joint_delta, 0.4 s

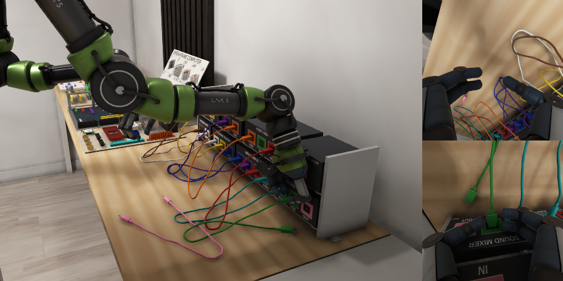R joints 7 22 63 -31 -74 -92, 619 -317 843, 10 15 -98, -7 99 15, 24, tips 0 -20 128, 12 21 131, -12 21 130. L joints -31 -16 115 -34 -77 -118, 383 110 896, 2 -2 -100, 87 49 0, 32, tips 0 25 130, 12 -24 131, -12 -24 131. Torso joints 736. Base. Camera 113 -978 1305, 39 85 -36, 91 -42 0

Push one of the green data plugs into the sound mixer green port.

R504484567455346615557t500470517i500529515m500530516 L500501499500500500501t500500500i500500500m500500500 B500500500
